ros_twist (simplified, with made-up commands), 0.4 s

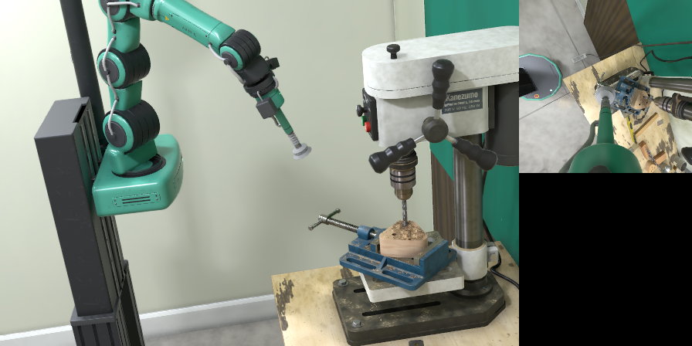R 453 -192 339, 38 6 -92, 89 -28 35, 40. Camera 412 -1923 1094, -3 91 -42, 99 -2 -12

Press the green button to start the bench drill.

twist: {linear: {x: 0.050, y: -0.183, z: 0.132}, angular: {x: 0.05, y: -0.31, z: -0.53}}
gripper: {position: 0.040}
